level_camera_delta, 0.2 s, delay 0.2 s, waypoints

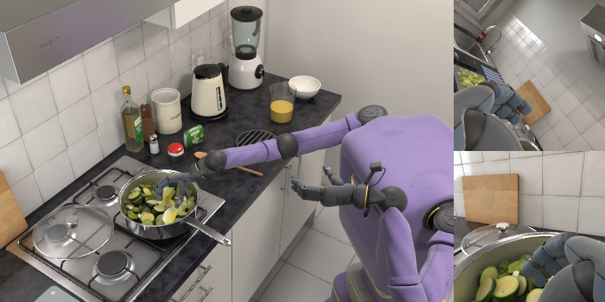R -200 1135 1171, -36 72 -59, -90 -9 43, 50, tips 17 7 105, 26 73 107, 7 73 107. L 210 839 948, -56 7 83, 82 -7 56, 83, tips 17 11 104, 26 -92 107, 7 -92 107. Camera 2173, 0 62 78, 100 1 0

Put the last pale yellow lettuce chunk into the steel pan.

R512468518500500500524t500483499i500518500m500517500 L500500500500500500500
